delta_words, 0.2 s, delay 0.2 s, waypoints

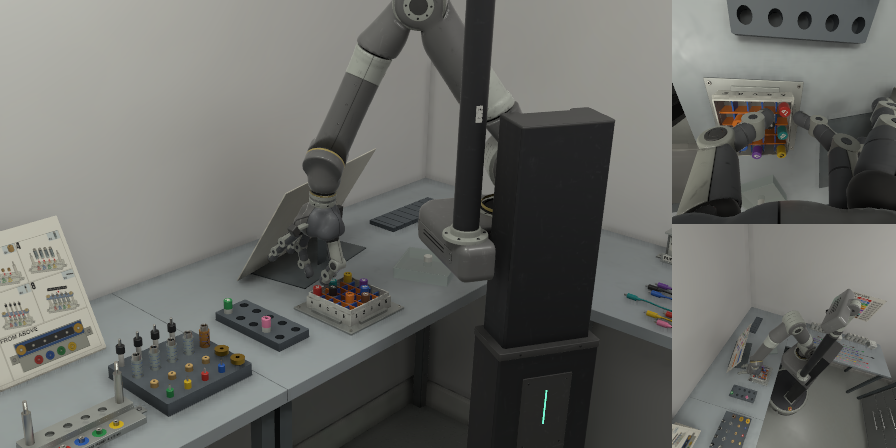R -36 877 1894, -7 100 6, -73 -9 68, 25, tips 0 -26 175, 30 116 164, 0 23 177, -30 117 164. Camera 976, 0 37 93, 100 -1 0

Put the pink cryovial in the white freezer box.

R left 86 down 2 near 105 tipaway 0 open 1t500499500i500508493m500501501r500507494
